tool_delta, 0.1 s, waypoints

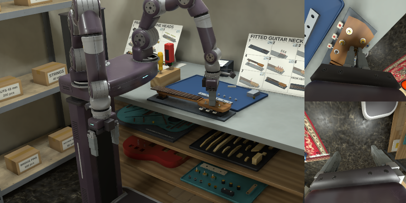R -203 681 1225, 0 100 0, 64 0 77, 94. L 245 701 1632, 1 100 0, -26 0 -96, 12. Base. Camera 767, -2 39 92, 100 5 0

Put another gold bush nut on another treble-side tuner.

R500500500500500500500 L500500498500500499496 B500500500
